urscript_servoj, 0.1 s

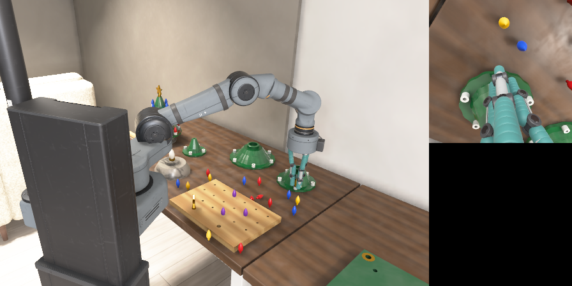R joints 2 53 61 53 -22 78 46, 497 -415 39, 0 0 -100, -83 55 0, 17. Torso joints 733. Base. Camera -592 -503 664, 85 32 -41, 36 -93 1
servoj([0.0368, 0.9325, 1.0687, 0.9236, -0.3846, 1.3577, 0.8015])
rq_move(221)
set_torso([0.733])
set_base([0.000, 0.000, 0.0000])

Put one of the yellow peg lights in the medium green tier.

servoj([0.0334, 0.9366, 1.0756, 0.9244, -0.3805, 1.3465, 0.8047])
rq_move(229)
set_base([0.000, 0.000, -0.0001])
